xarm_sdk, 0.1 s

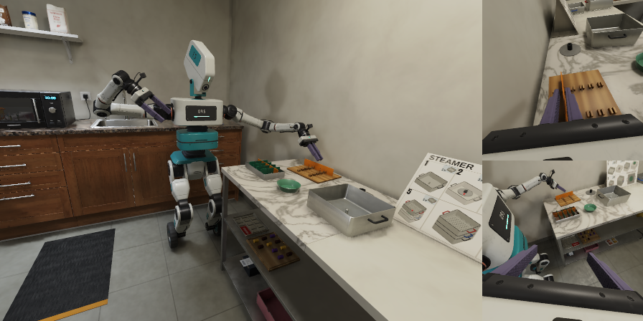R 314 -248 320, 19 73 -66, 89 -41 -20, 128. L 607 611 89, 77 6 -63, 8 -100 0, 16. Base. Camera 1523 -412 466, -84 44 -31, 45 89 5
right.set_servo_cartesian([313.8, -247.8, 319.9, -163.1, -46.2, 52.8])
right.set_gripper_position(850)
left.set_servo_cartesian([606.7, 611.2, 88.9, -179.6, -50.9, 4.1])
left.set_gripper_position(104)
base.move(0.0, 0.0, 0.0)

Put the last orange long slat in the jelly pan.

right.set_servo_cartesian([313.8, -247.7, 319.8, -163.1, -46.2, 52.8])
left.set_servo_cartesian([608.1, 611.5, 71.9, -179.6, -50.9, 4.1])
